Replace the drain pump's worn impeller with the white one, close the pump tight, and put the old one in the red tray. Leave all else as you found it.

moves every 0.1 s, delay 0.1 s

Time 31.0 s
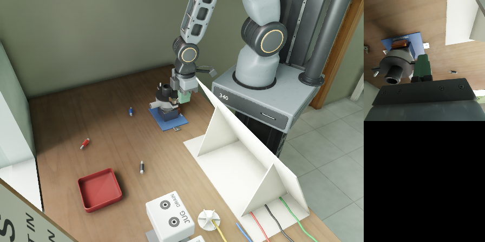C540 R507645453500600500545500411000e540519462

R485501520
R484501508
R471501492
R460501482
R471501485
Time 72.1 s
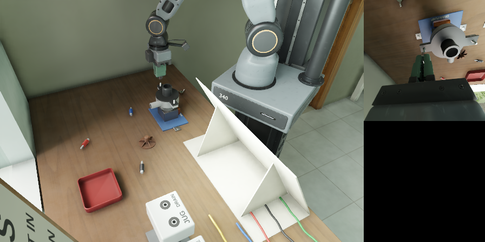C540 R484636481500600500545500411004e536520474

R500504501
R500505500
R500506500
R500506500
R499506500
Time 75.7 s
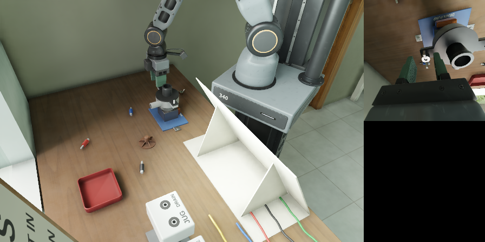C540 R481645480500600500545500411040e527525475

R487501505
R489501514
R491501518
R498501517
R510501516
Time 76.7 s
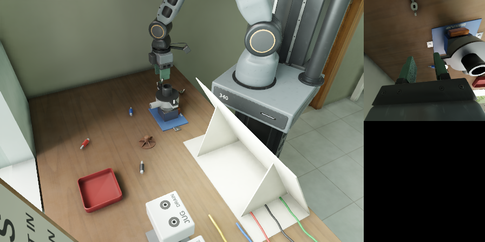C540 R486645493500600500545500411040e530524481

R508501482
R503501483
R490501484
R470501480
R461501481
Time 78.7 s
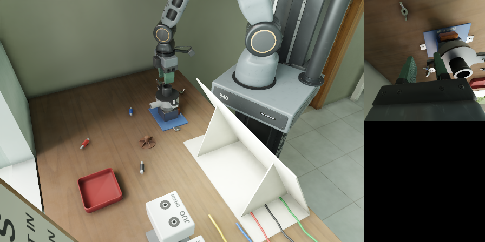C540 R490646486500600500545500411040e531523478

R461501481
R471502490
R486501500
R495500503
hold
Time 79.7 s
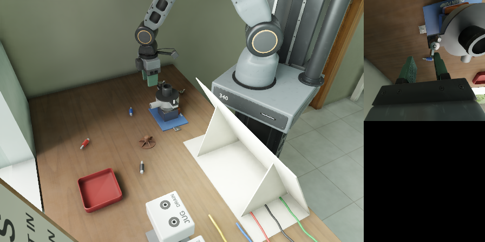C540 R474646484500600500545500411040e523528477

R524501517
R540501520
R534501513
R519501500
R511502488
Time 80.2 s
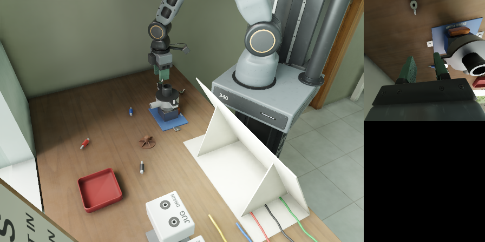C540 R486646493500600500545500411040e529525481

R510501482
R505501482
R495501485
R476501482
R461501479
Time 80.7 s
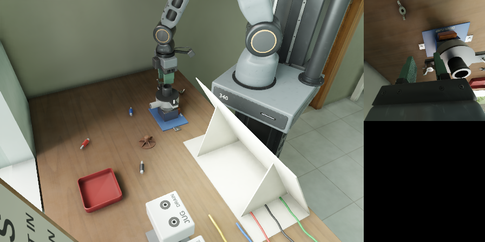C540 R489646485500600500545500411040e531523477

R466502487
R481502500
R489501512
R490500519
R495501518
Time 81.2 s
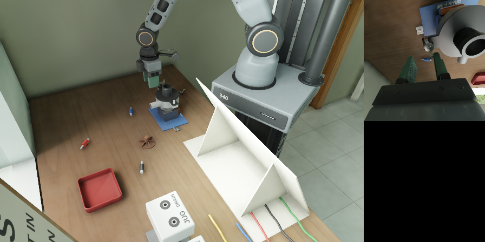C540 R475646481500600500545500411040e524528475

R504501516
R524501518
R539501520
R534501512
R520501500
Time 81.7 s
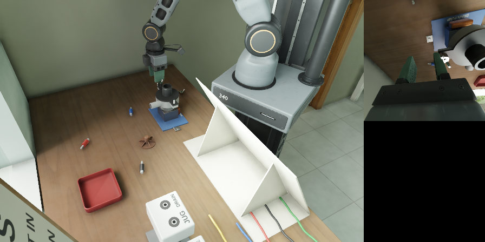C540 R483646492500600500545500411040e528526481

R512502489
R510502482
R505501482
R497501485
R486501487
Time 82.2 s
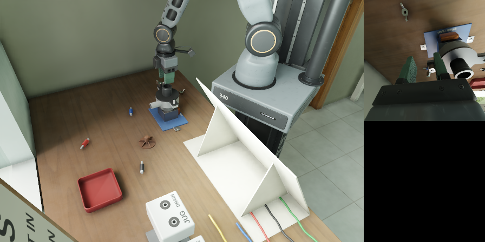C540 R490646487500600500545500411040e531523478

R480501488
R487499490
R497496493
R502497496
hold
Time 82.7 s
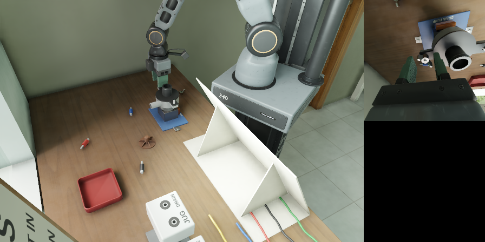C540 R484645481500600500545500411040e529524475

hold
R500501501500500500460
hold
hold
hold
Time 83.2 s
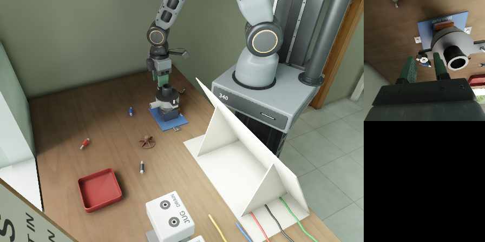C540 R485645481500600500545500411039e529524475

hold
hold
hold
hold
R500501499500502500500
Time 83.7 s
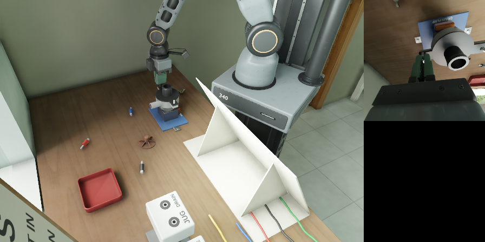C540 R485645481500600500546500411004e530524475

R500501499500510500500
R500501499500519500500
R500501499499524500500
R500501499499524500500
R500501499500516500500
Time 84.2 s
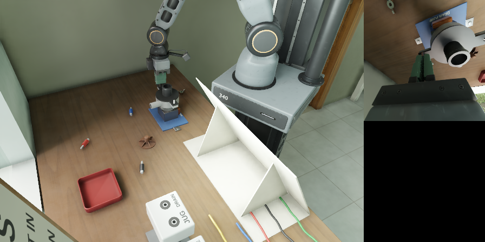C540 R485645481500600500526500403004e529524475

hold
hold
R500501500500500500500
hold
hold
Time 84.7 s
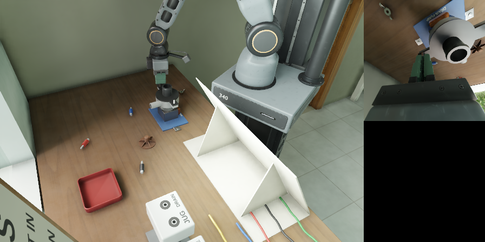C540 R485645481500600501516501401004e529524475

hold
R500501500500501500518
hold
hold
hold
hold
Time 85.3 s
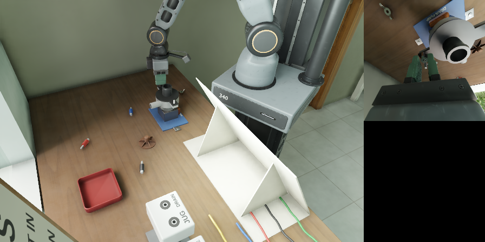C540 R485645481500600501515501401021e529524475

hold
R500500500
R501491500499502500500
R502480502499501500500
R509481510500497500500
R518490520500494500500
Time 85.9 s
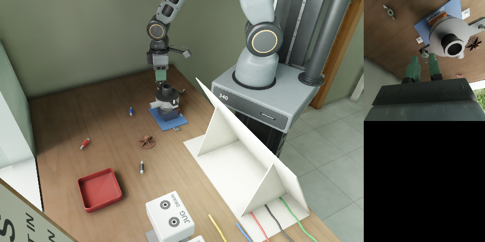C540 R485639482500600500515500401022e533522475

R525501529500492500500
R529510535501491500500
R529522535501490500500
R526532531500490500500
R520540524500490500500
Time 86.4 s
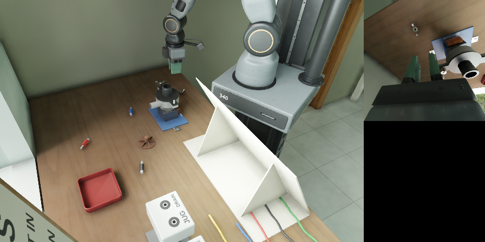C540 R500643498500600500531500405022e539520482

R514546516501490500500
R508543509501492499500
R503534504501494500500
R501520501501496500500
R500508500
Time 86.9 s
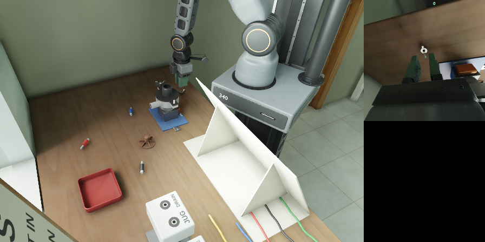C540 R505664505500600500545500410022e524532494

R500502500
hold
R500501500
R500509500
R500518500
R500520500
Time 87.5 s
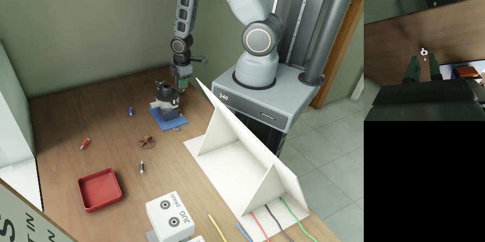C540 R505666505500600500545500411022e522534495

R500516499
R500509499
hold
hold
R500501500500500500478
hold
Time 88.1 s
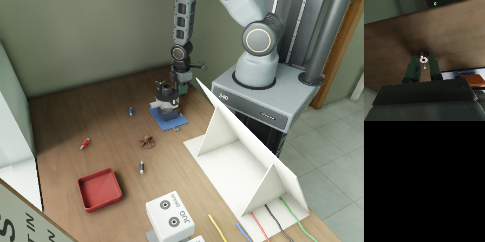C540 R505672504500600500545500411022e517539497

hold
hold
hold
hold
hold
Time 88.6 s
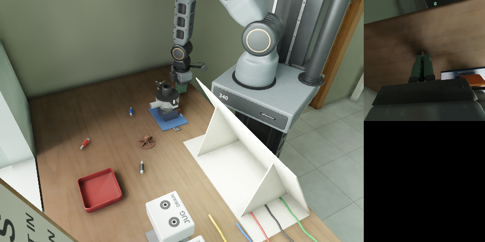C540 R505672504500600500545500411004e517539497

hold
R500490499
R500477498500499500500
R499465495500497500500
R498458491499495500500
R498456485499493500500
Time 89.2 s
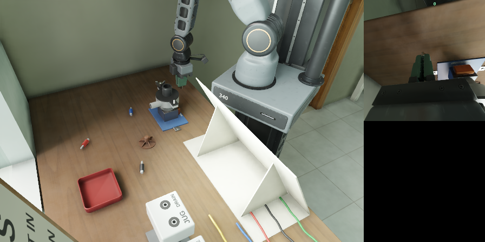C540 R505660503500600500548500412004e524532493

R498458478500493500500
R496463471500493500500
R495469465500493500500
R494476460499493500500
R494482456499492500500
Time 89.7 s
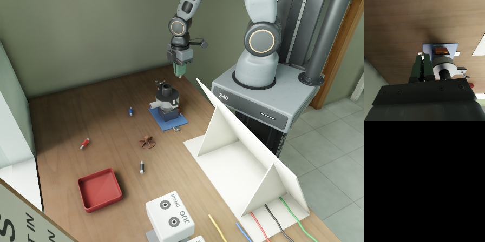C540 R503639488500600501559501419004e543518478

R494488453499492500500
R493493451499493500500
R493497451499493500500
R494501453499493499500
R495505462499495500500
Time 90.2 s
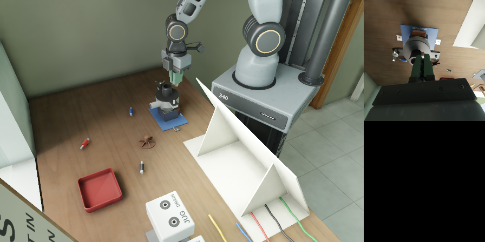C540 R500634463500600500570500429004e549515469

R496508473499497500500
R497506486
R499503495500499500500
hold
hold
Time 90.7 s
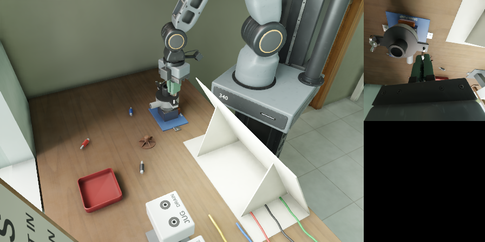C540 R499636453500600500573500432004e545517464

hold
R500503501
R500504502
R500505501
R500506500
R500506500
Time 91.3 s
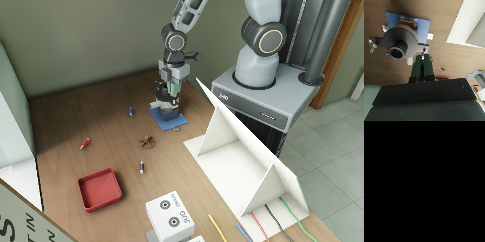C540 R499637453500600500573500432004e544517464

R500506500
R500506500
R500506500
R499506500
R500506500
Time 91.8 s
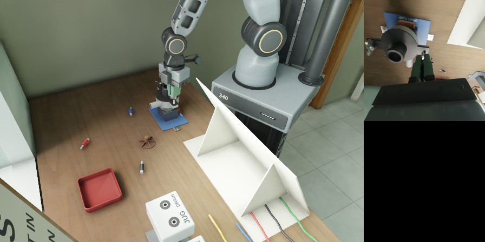C540 R499640453500600500573500432004e542518463

R500506500
R500506500
R500506500
R500506500
R500506500
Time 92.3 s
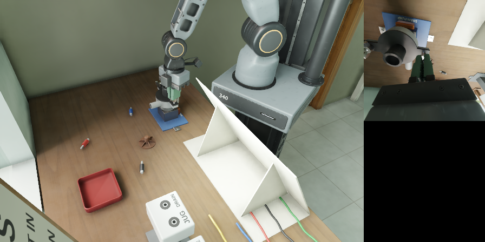C540 R498643453500600500573500432004e539519463

R500505500
R500504500
hold
hold
R500501500
hold
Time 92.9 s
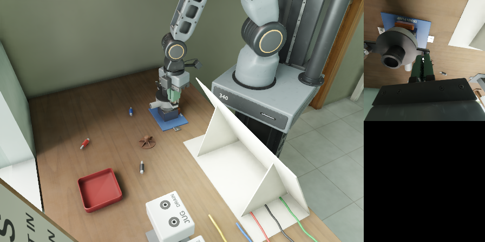C540 R498644453500600500573500432004e537520462

hold
hold
R500501500500500500510
R500501500500500500508
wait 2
R500499500
R500494500
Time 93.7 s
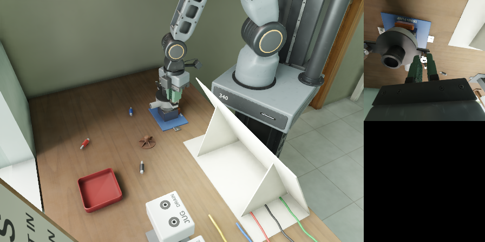C540 R498644453500600500573500432012e537520462

R500492502500503500488
R498496505500509500500
R496500507500513500500
R495501508500515500500
R496501508500515500500
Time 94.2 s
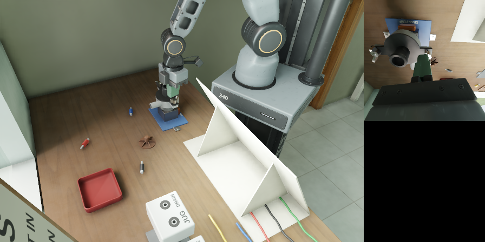C540 R497641456500600500563500422000e540519464

R496500508500515500500
R497503507500513500500
R499511504500507500500
R504515503
R513510506
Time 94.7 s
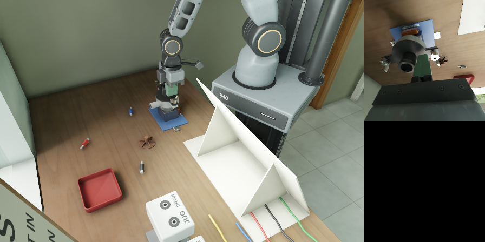C540 R496644459500600500545500411000e537520465

R520504507
R518501503
R514501493
R514501480
R512501474
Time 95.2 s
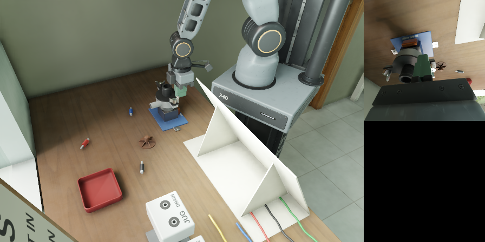C540 R505645459500600500545500411000e539519465

R505501478
R491501483
R470501481
R460501482
R471502491
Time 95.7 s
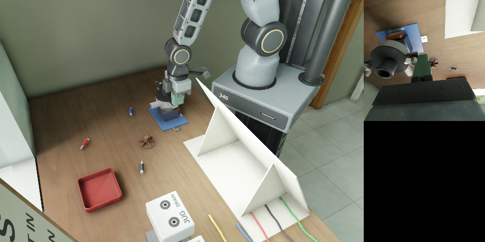C540 R499645447500600500545500411000e538520459

R483501506
R486500520
R488501526
R495501522
R509501517
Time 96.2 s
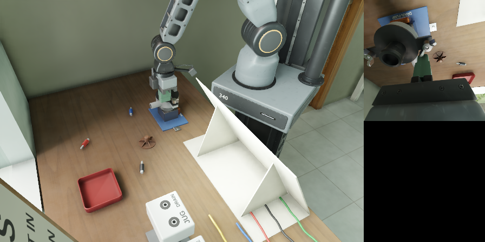C540 R490645454500600500545500411000e532523462

R530501519
R539502519
R530501509
R517501494
R514502480
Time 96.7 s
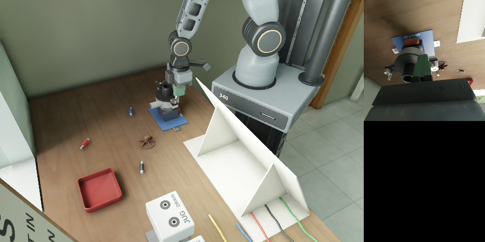C540 R504645461500600500545500411000e538519466

R512502474
R505501478
R491501483
R470501481
R460501481
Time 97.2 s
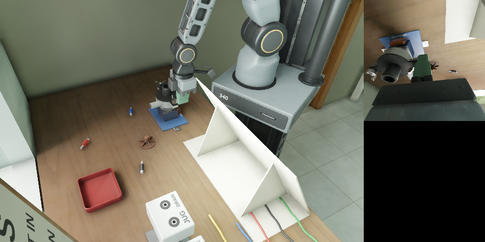C540 R504645449500600501545500411000e540519461

R470502491
R483501506
R486501521
R488501527
R495501521
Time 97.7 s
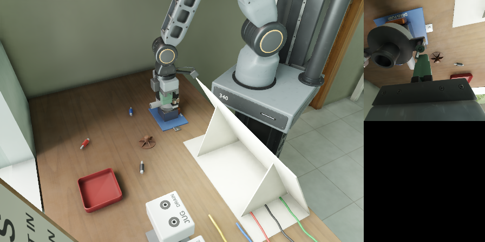C540 R491645451500600500545500411000e532523460

R510501516
R530501519
R539501519
R530501509
R515502500
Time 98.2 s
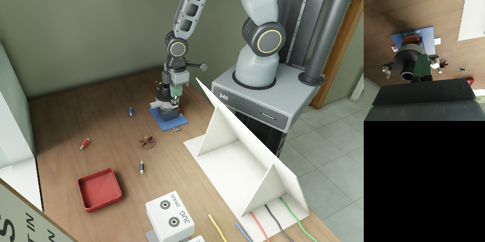C540 R502645461500600500545500411000e537520465

R505502498
hold
hold
hold
R507501486
R512501473
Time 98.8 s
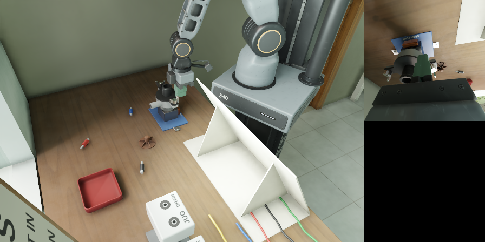C540 R504645461500600500545500411000e539519465

R507501475
R496501483
R476501483
R461501479
R466501487
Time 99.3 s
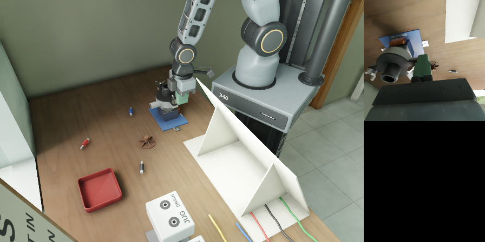C540 R503645449500600500545500411000e538520460

R480501501
R486501517
R487501526
R493501524
R503501517
